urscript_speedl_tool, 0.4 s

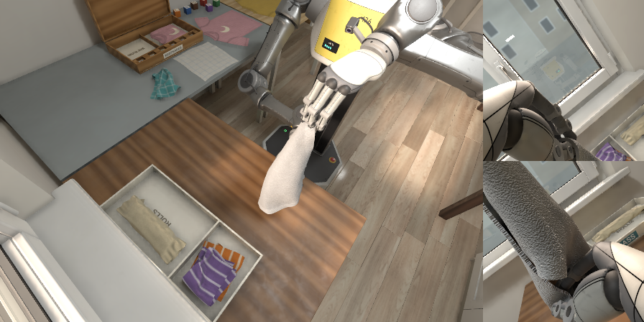R 210 633 351, 30 34 -89, -95 0 -32, 0, tips 18 46 133, 26 59 136, 6 60 135, -11 54 131. L 162 343 342, -29 93 -24, 70 38 60, 0, tips 17 -43 134, 25 -58 135, 6 -58 135, -11 -53 132. Base. Camera 774, 5 83 56, 100 -6 0

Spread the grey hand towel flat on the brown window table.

speedl(in_tool([-0.016, -0.006, -0.051, 0.01, -0.11, -0.06]), a=5) # right
rq_move(255) # right
set_thumb([0.000, 0.000, 0.000]) # right
set_index([0.000, 0.000, 0.000]) # right
set_middle([-0.001, -0.003, -0.001]) # right
set_ring([0.000, 0.000, 0.000]) # right
speedl(in_tool([0.019, -0.020, 0.032, -0.03, -0.03, -0.13]), a=5) # left
rq_move(255) # left
set_thumb([0.000, 0.000, 0.000]) # left
set_index([0.000, 0.000, 0.000]) # left
set_middle([0.000, 0.000, 0.000]) # left
set_ring([0.000, 0.000, 0.000]) # left
set_base([0.000, 0.000, 0.000])
